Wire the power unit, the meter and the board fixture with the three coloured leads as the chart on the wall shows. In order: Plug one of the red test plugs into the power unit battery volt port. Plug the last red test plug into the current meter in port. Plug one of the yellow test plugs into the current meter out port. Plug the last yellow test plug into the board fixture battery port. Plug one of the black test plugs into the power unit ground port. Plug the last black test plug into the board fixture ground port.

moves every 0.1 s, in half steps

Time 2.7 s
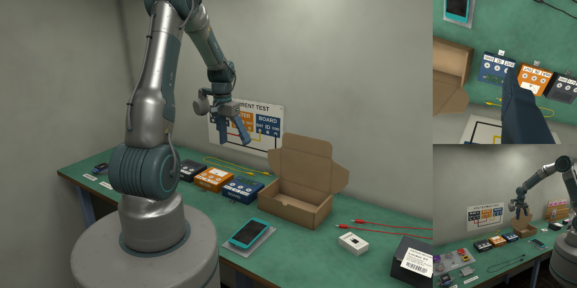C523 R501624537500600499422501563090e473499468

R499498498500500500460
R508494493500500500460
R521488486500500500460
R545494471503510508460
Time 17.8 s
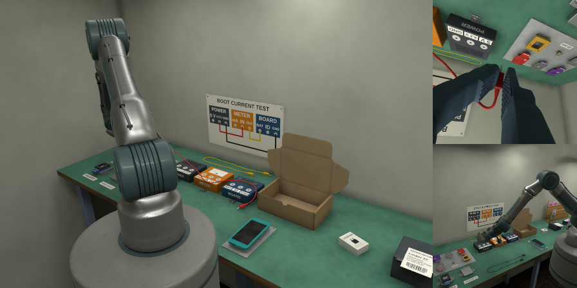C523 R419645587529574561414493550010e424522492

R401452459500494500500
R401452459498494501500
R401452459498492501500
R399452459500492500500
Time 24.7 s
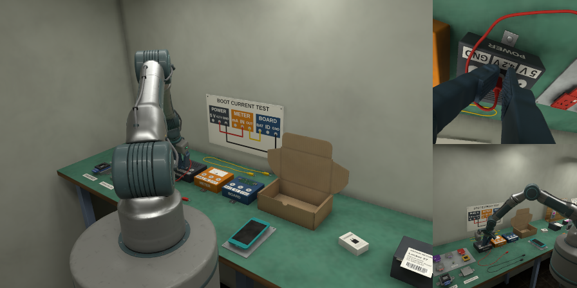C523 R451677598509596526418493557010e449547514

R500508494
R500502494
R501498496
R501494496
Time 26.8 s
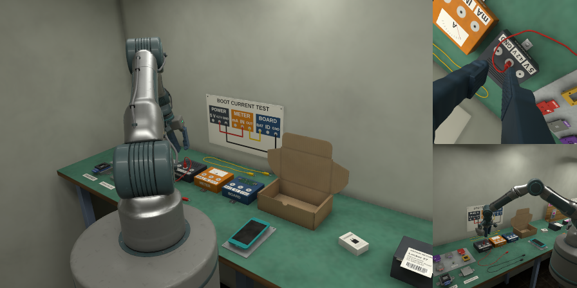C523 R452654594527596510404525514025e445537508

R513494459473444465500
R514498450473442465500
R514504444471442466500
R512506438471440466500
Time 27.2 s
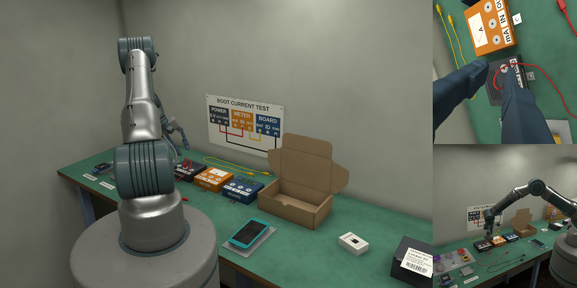C523 R455654584546589506417545468025e439536507

R514506436472440468500
R510506433472440469500
R510508431470442470500
R509510429470442470500
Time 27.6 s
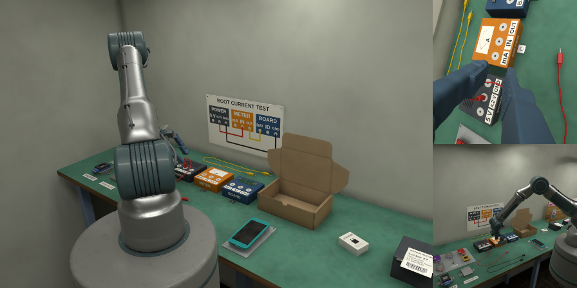C523 R457656571560579512450549429025e434532503

R509508429469442471500
R507506430467442471500
R503504431467442471500
R501502432467442471500
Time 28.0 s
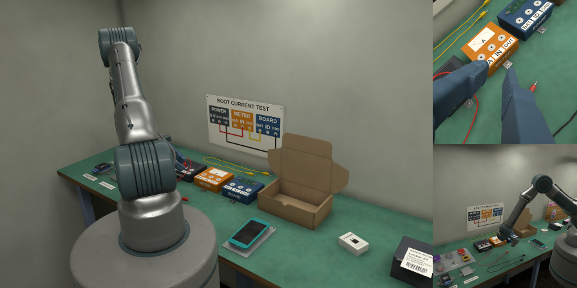C523 R458658557568570523495535407025e429529500

R500500432467442471500
R497496437464444470500
R494494441466444470500
R493494443467446467500
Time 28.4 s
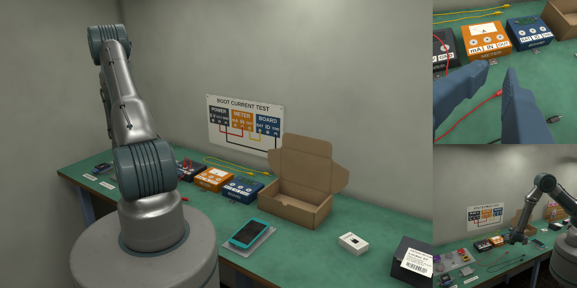C523 R457657545570563535539508408025e424526496

R492496446470446468500
R492500454473452471500
R493504462479460476500
R496510472488478485500
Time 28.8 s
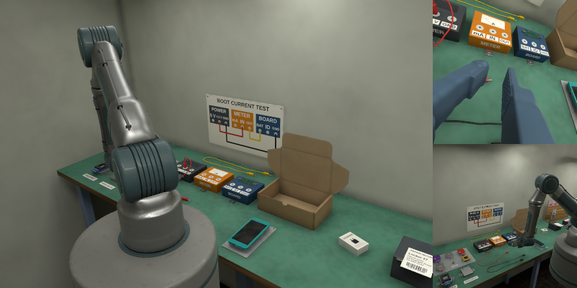C523 R455658536568557547565483426025e418527493

R497514480495490493500
R498508488
hold
hold
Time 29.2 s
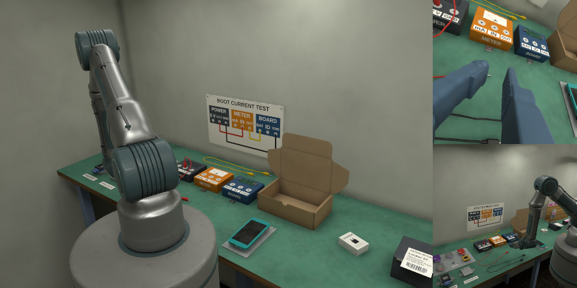C523 R455660535568556548566482428025e415529494

hold
R501498497 B500501499
B498506492
B495517480
B491531464
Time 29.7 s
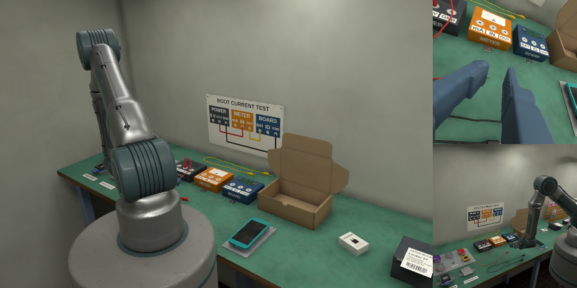C523 R456660535569556546565482426025e415529496

B489544450
B487553439
B485560431
B484564426
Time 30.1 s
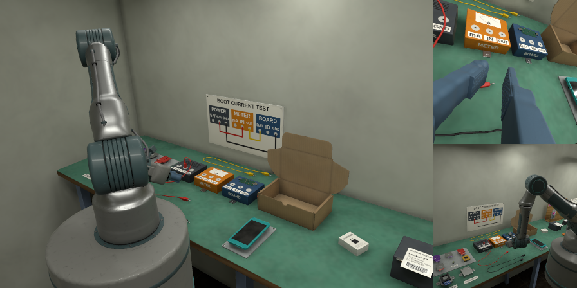C523 R456660543575556534552482416025e410529510

B484566424
B485564427
B486559432
B488551441
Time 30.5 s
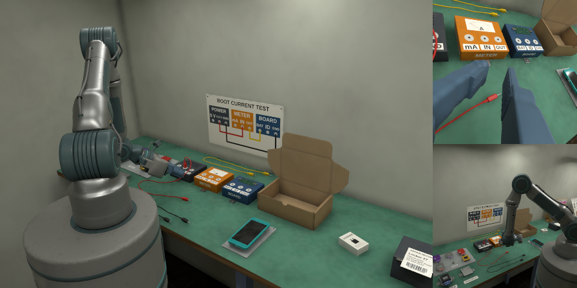C523 R458660552581556518533482408025e407529529

B490541453
B492528467
B495515482
B496507490
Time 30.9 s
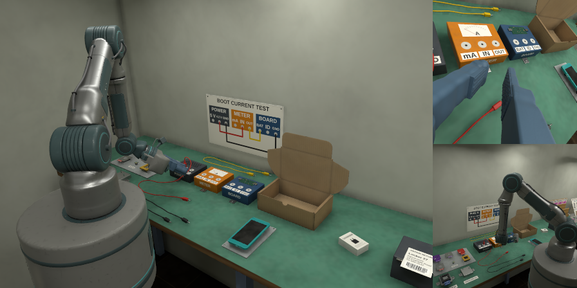C523 R461660556582556509523482405025e407529538

B491509486
B482518471
R492498503500500500500 B472529456
B465537443
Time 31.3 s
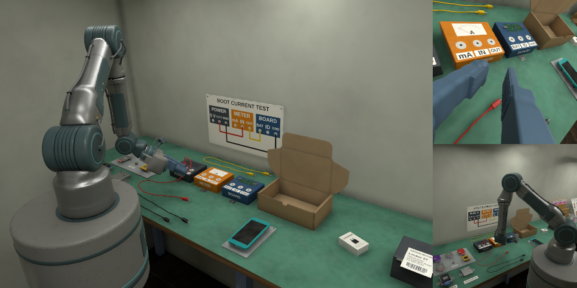C523 R460660554583556503516482403025e405529542

B460544434
B456548427
B455550424
B455550425
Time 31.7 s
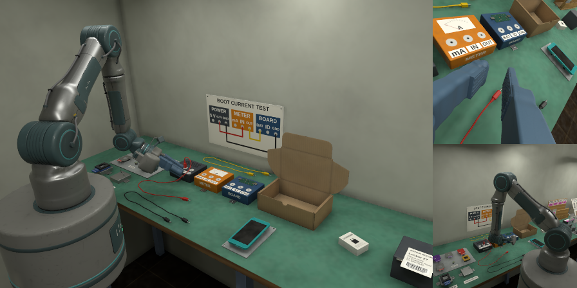C523 R456660552582556487497482402025e400529550

B458547430
B462541438
B468534448
B476525461
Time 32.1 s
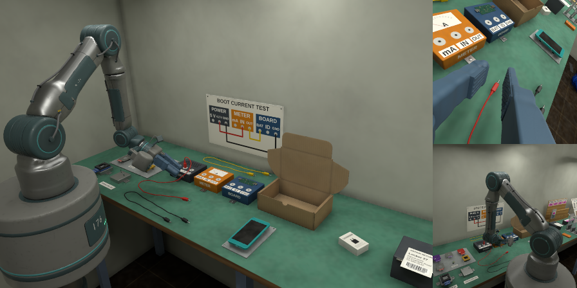C523 R452660551578556472479482404025e397529559

B485516476
hold
hold
hold
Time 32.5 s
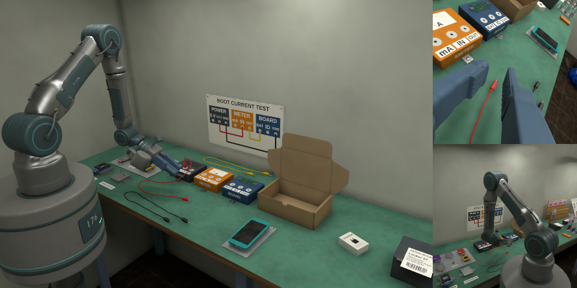C523 R452660551577556469475482405025e397529562

hold
hold
hold
hold
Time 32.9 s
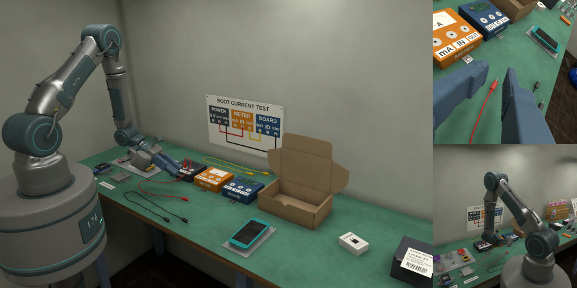C523 R452660551577556469475482405025e396529562

hold
R502498493
R507504489
R512536481504502499500
R517568475506502498500
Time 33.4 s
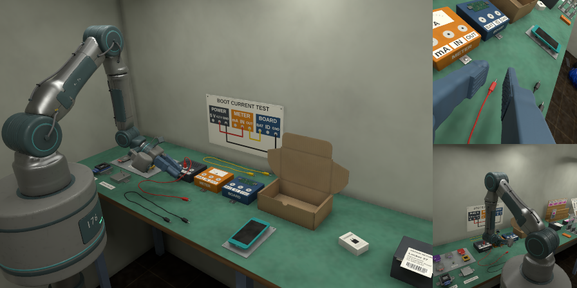C523 R453663549577557469475483405025e399532562

R520578474502500499500
R522566479498500501500
R514546486
R506528492
